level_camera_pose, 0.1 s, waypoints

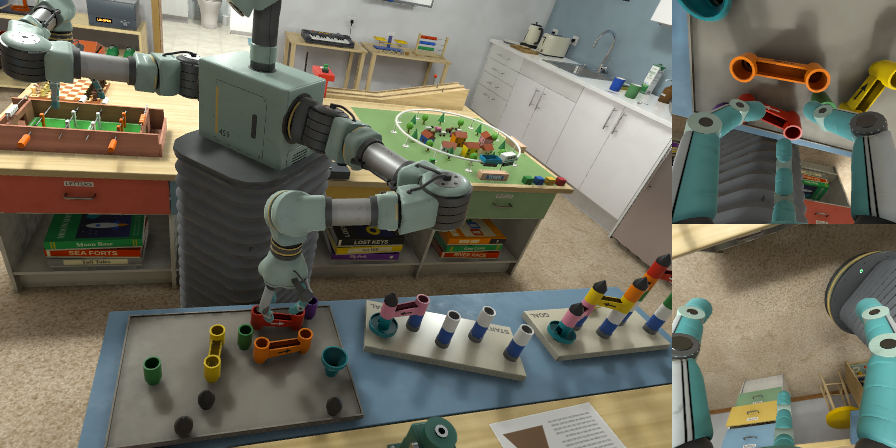R -710 529 1275, 0 100 0, 86 0 -51, 142, tips 0 -82 147, 71 41 147, -71 41 147. L -6 652 642, 1 100 1, -48 1 -88, 44, tips 0 30 146, 26 -15 146, -26 -15 146. Base. Camera 777, 10 55 83, 98 -17 0
R323632569500600500586500449142t500500500i500500500m500500500 L499663410501600501452501412044t500500500i500500500m500500500 B500500500

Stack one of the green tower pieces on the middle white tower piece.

L484670407499600501459500409044t500499501m501500500
